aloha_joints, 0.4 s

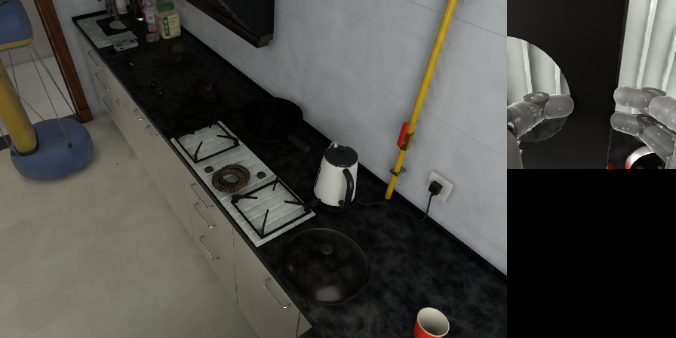R joints 105 19 -109 110 -69 8 86, 677 46 101, 1 6 -100, -9 99 6, 41, tips 0 -31 160, 15 33 160, -15 32 160. Torso joints 662. Base. Camera 293 -2691 1114, 34 65 -68, 89 -47 -1
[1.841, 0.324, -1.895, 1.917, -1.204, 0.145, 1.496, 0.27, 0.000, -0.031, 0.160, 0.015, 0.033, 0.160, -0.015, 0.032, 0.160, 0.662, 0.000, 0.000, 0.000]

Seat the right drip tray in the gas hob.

[1.843, 0.323, -1.896, 1.916, -1.208, 0.147, 1.497, 0.17, 0.000, -0.026, 0.157, 0.015, 0.032, 0.161, -0.015, 0.031, 0.159, 0.662, 0.001, -0.026, 0.001]
